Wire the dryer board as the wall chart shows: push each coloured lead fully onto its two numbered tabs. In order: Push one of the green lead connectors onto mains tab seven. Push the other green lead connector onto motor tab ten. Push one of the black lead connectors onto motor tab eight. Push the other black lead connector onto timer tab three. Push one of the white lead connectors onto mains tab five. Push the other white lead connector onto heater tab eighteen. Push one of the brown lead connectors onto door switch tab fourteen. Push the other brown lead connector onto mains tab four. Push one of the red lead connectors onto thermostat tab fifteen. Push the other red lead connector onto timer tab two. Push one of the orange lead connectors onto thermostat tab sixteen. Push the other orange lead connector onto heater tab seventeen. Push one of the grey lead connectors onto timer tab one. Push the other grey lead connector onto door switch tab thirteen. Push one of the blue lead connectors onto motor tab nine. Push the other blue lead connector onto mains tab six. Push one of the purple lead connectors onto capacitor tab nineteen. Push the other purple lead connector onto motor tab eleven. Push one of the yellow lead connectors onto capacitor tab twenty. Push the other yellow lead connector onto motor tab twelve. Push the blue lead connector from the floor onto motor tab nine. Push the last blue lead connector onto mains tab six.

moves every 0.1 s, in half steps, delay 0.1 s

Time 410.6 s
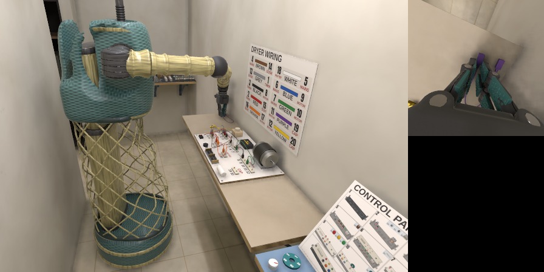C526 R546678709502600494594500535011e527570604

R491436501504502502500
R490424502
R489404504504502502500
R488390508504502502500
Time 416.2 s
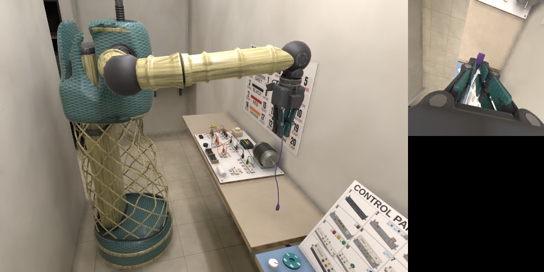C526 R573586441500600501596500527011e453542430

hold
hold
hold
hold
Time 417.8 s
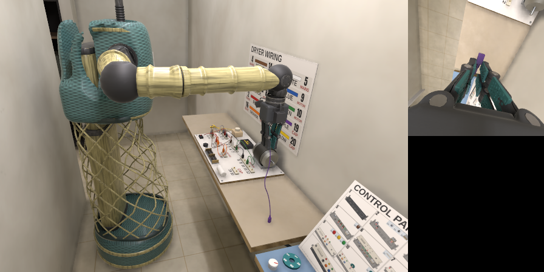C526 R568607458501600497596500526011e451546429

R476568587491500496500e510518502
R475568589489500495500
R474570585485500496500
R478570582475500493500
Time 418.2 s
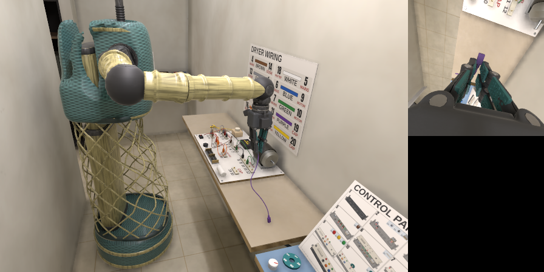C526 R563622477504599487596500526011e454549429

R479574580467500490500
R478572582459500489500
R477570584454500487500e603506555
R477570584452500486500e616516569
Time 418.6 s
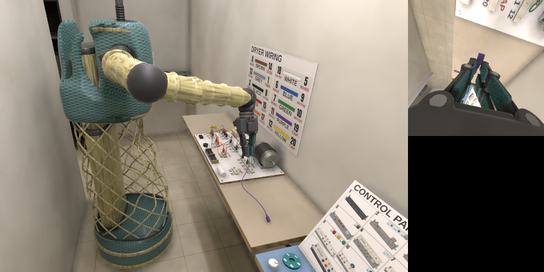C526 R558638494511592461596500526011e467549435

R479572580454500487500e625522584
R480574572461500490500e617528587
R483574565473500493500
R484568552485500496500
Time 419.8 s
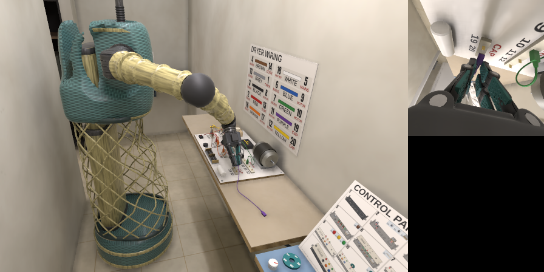C526 R552666518519571432596500526011e504561462

hold
R501500498
R500500496
hold
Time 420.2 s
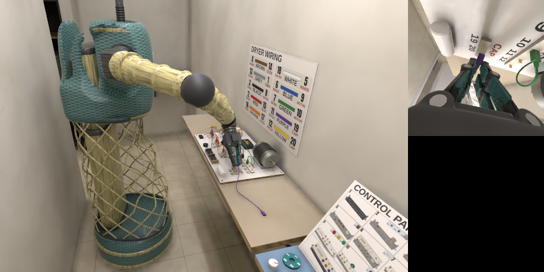C526 R552666517519571432596500526011e503561462

hold
hold
R499504502
R500510504
R499510506
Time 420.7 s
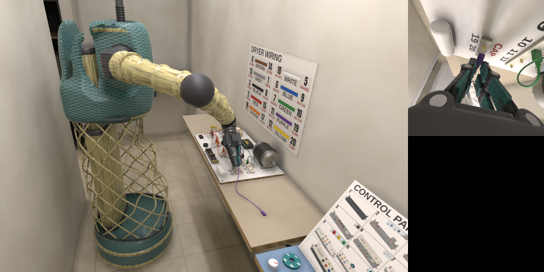C526 R552666517519571432596500526011e503561462

R498508506
R498504506
R497502507
R497500512
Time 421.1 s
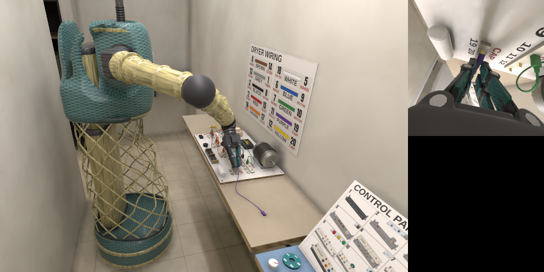C526 R552668518519571432596500526011e504562463

R496498515
R495498517
R494498519
R494498519504500502506
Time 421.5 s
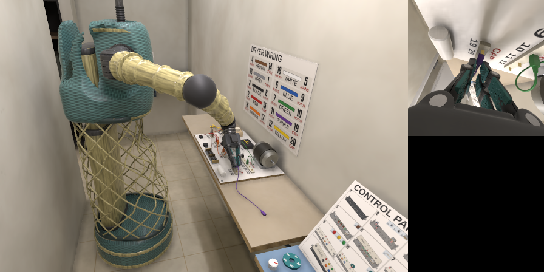C526 R551668519519570431597500526012e505562464

R494500515
R496502514
R496502514
hold
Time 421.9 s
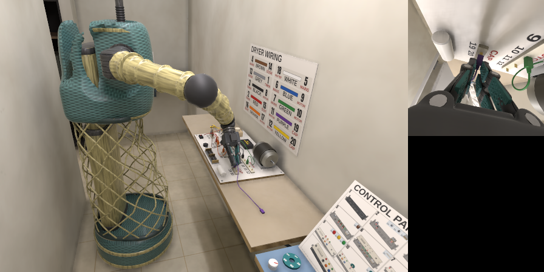C526 R551667521519570431597500526012e506562465

hold
hold
hold
hold
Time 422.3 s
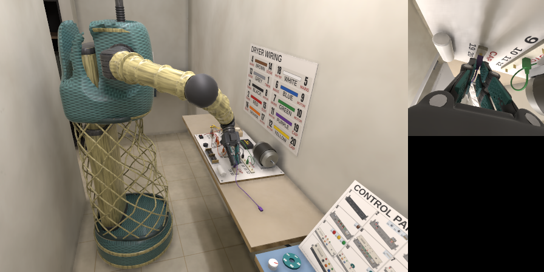C526 R551667522519570431597500526011e506562466

R498502506502500501490
hold
hold
hold
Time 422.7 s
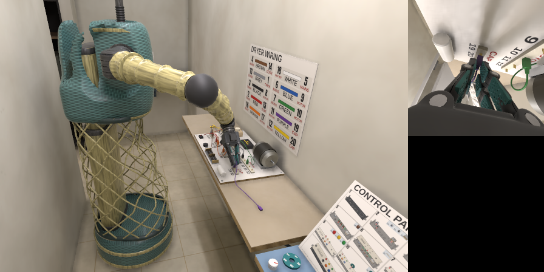C526 R551667522519570431597500526011e507562466

hold
R497502507494500499500
R496502509488500497500e526492531
R499506508e522494529
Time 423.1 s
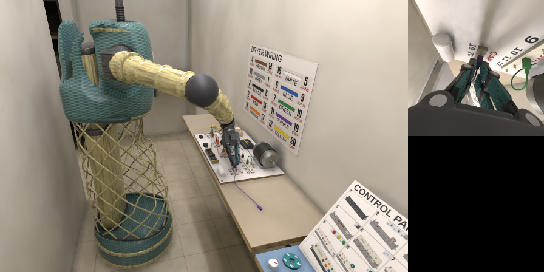C526 R550667522519569430597499526011e508562467

R498510506e510496513
R499514502502498501500e508500506
R499518502e504504506
R500520500e503502503
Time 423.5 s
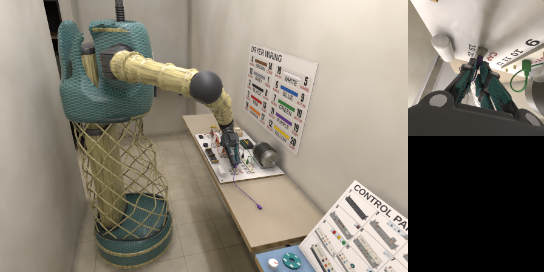C526 R550668522520565427597499526011e511561471

R498520499
R499522497
R499528497
R503502499500500500500
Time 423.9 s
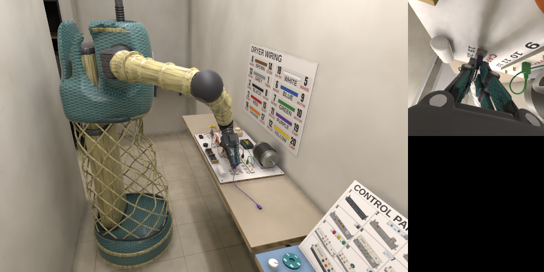C526 R550669523521564426596499527011e512561472

R500502500502500501500
hold
R500502500
hold
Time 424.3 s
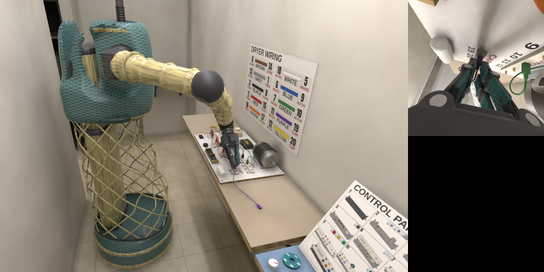C526 R550669523520565427596500526011e512560472

hold
R499500502502500501500
R499498502
hold
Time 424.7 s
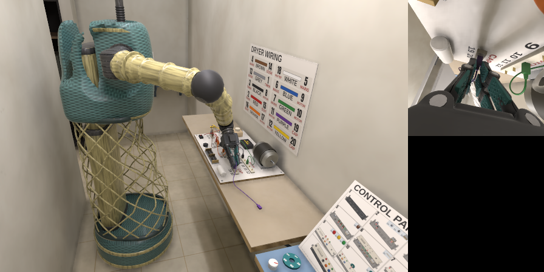C526 R550669523520565427596500526011e512560472

hold
R499496502
hold
hold
R499498502
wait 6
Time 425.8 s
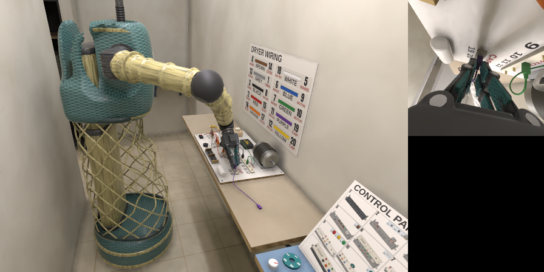C526 R550669522520566427596500527011e511560471

hold
R499500502500500500515
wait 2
R500500500
R500496500500502500500
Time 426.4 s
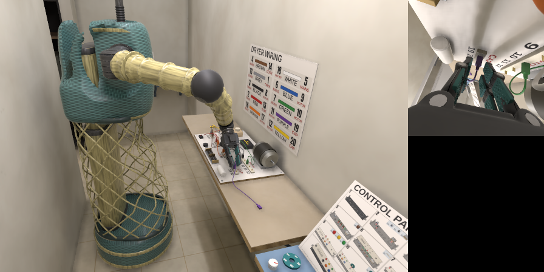C526 R550669523520566427596500527026e511560472

R499482497504506502500
R499462491510514502500
R501438483518530503500
R505428474523544503500
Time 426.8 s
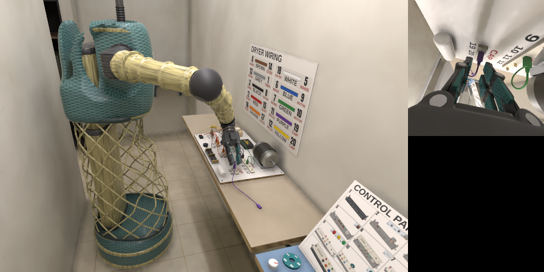C526 R550665522516568429598500521026e509558469

R509440463526560500500e449488446
R510464456525570498500e450502448
R511480450523576497500e452512453
R513490449520578493500
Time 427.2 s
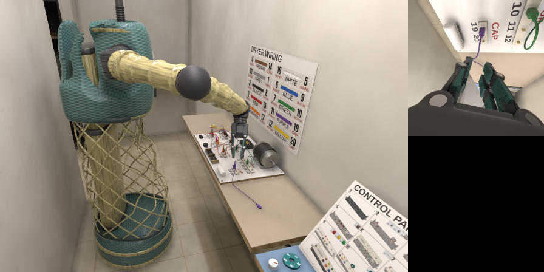C526 R552653514489580442598499480026e499554458

R512498451517576490500
R512500453514576488500
R512506453513576486500
R514506452511578485500
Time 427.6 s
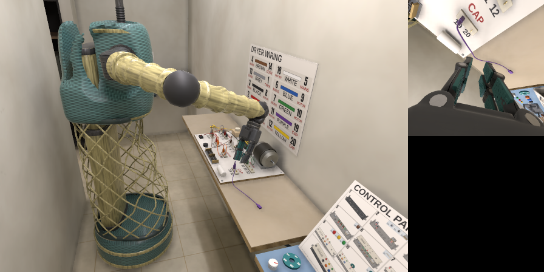C526 R555652503467588467571500429026e489557449

R513504449509578484500e446516459
R514504452508576482500e440518461
R512506451504576480500
R514504452502576481500
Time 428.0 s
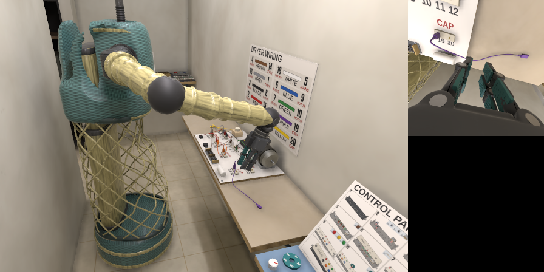C526 R558654493466594494519500402026e478560441

R515504450497576481500
R514506452494576482500
R514508452494576484500
R514510452492576483500
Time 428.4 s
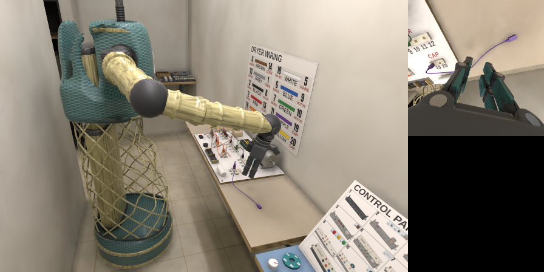C526 R561655481480598508462500408026e466560435

R515514454489576485500
R513522460488576488500e474510489
R509540469490568493500
R506554481493558497500
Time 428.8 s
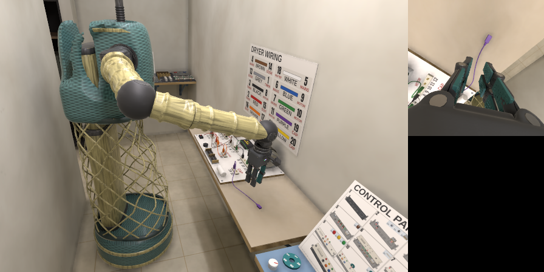C526 R564658471495600508418501443026e459561431

R503548493496540498500
R500534500499524497500
R499516502501512498500
hold
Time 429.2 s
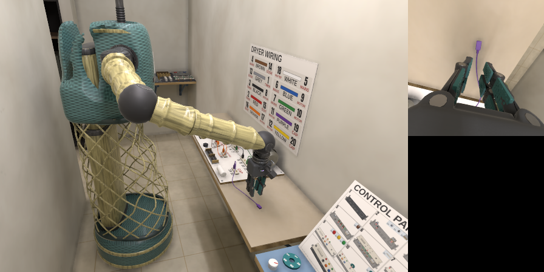C526 R565669468499600506404501472026e460563432

hold
hold
hold
hold
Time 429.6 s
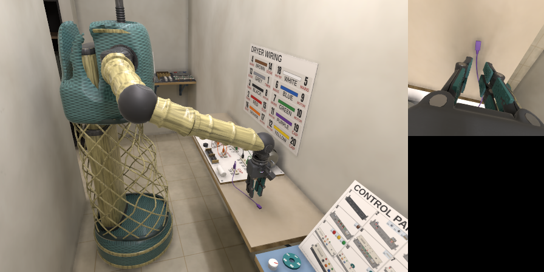C526 R565669468499600506403501474026e460564432

R498498504
hold
hold
R500500500500498500500
R505512493500490500500
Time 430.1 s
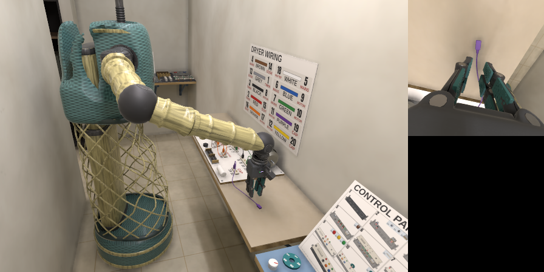C526 R565669469499600506403501474026e460564432

R509526489500480500500
R511532485499476502500
R511532485500476500500
R508526492498486499500
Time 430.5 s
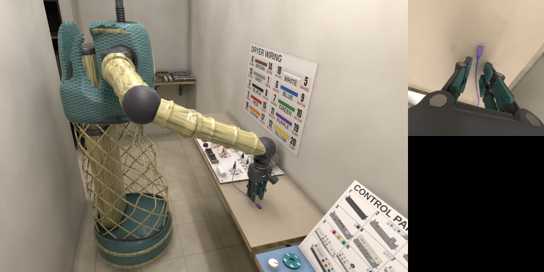C526 R566674466498600506407500462026e463565433

R501522498498496499500
R499516502
R499510502
R501504503
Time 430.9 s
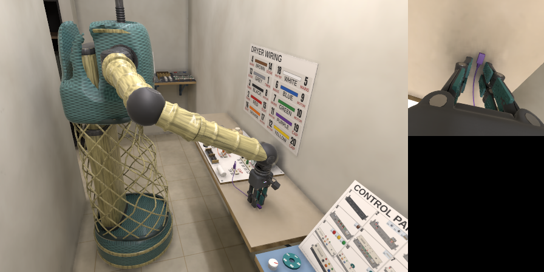C526 R567679465497600506410500456026e465566434

hold
hold
R499504502502500501490
R499504502502500501490
